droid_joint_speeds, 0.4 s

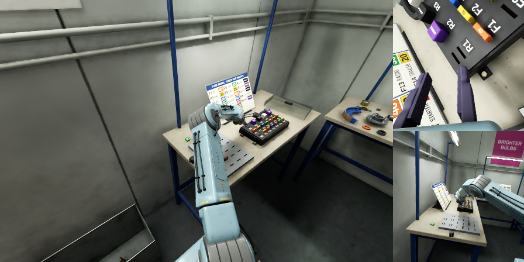R joints 28 68 -45 66 2 25 -103, 488 -632 100, -3 -74 -67, -80 42 -42, 37. Torso joints 574. Base. Head -38 38. Camera 7 131 711, 61 -49 -62, -62 -78 0

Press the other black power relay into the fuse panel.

[-0.29, -0.43, 0.17, 0.72, 0.62, -0.09, 0.84, 0.49, 0.000, 0.000, 0.000, 0.000, 0.00, 0.00]
